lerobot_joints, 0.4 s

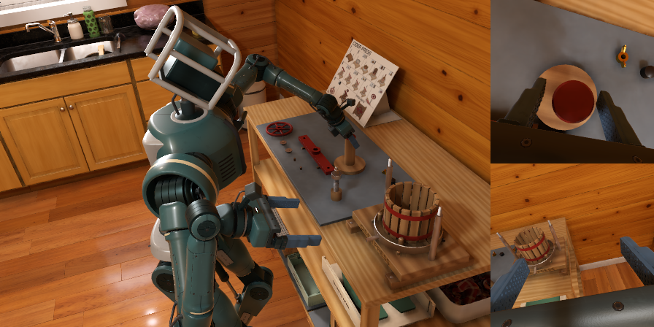R joints 14 44 50 142 -93 95 7, 353 -330 439, 87 39 -31, 41 -91 0, 110. L joints 105 80 -125 105 -122 54 67, 475 482 133, 44 23 -87, 47 -88 0, 62. Torso joints 419. Base. Camera 414 -1013 1047, -20 81 -55, 98 17 -10
{"right_j1.pos": 14.4, "right_j2.pos": 44.3, "right_j3.pos": 50.2, "right_j4.pos": 141.8, "right_j5.pos": -93.2, "right_j6.pos": 94.8, "right_j7.pos": 7.0, "right_grip.pos": 100, "left_j1.pos": 104.9, "left_j2.pos": 80.0, "left_j3.pos": -125.5, "left_j4.pos": 104.8, "left_j5.pos": -122.2, "left_j6.pos": 53.8, "left_j7.pos": 66.8, "left_grip.pos": 56, "t1.pos": 418.7, "forward.pos": 0.0, "left.pos": 0.0, "turn_left.pos": 0.0}

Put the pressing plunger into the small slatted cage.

{"right_j1.pos": 14.4, "right_j2.pos": 44.2, "right_j3.pos": 50.2, "right_j4.pos": 141.8, "right_j5.pos": -93.2, "right_j6.pos": 94.8, "right_j7.pos": 7.0, "right_grip.pos": 100, "left_j1.pos": 104.8, "left_j2.pos": 80.1, "left_j3.pos": -125.4, "left_j4.pos": 104.7, "left_j5.pos": -122.3, "left_j6.pos": 53.7, "left_j7.pos": 66.8, "left_grip.pos": 20, "t1.pos": 418.7, "forward.pos": 0.0, "left.pos": 0.0, "turn_left.pos": 0.0}
